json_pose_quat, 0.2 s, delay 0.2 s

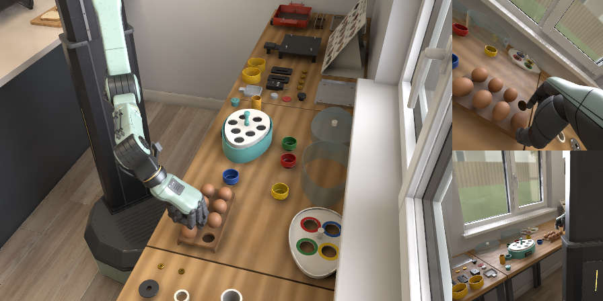R 709 -92 80, 0 0 -100, 80 60 0, 32, tips 19 21 148, 19 92 150, 8 52 89, -13 48 79. Base. Camera 1420 -423 957, -65 42 -63, 55 83 -1
{"arm": {"position": [0.709, -0.092, 0.080], "rotation": [0.002, -0.449, -0.894, 0.000], "gripper": 0.032, "thumb": [0.019, 0.021, 0.148], "index": [0.019, 0.092, 0.150], "middle": [0.008, 0.052, 0.089], "ring": [-0.013, 0.048, 0.079]}, "base": [0.000, 0.000, 0.000]}

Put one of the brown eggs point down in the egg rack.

{"arm": {"position": [0.708, -0.092, 0.051], "rotation": [0.000, -0.449, -0.894, -0.001], "gripper": 0.023, "thumb": [0.019, 0.028, 0.148], "index": [0.020, 0.084, 0.150], "ring": [-0.013, 0.049, 0.079]}}
